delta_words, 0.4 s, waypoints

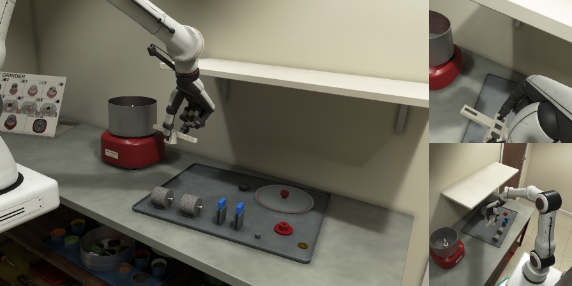R -102 323 1027, -34 94 -6, 54 25 80, 27, tips 22 33 177, 22 99 178, 9 64 89, -14 61 80, -31 60 72. Base. Camera 1355, 2 32 95, 100 -5 0

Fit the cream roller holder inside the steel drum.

R left 129 up 48 away 35 tipnear 14 cw 21 tipleft 8 close 15t501514497i502486497m500500500r500500500l501500500 B500500500
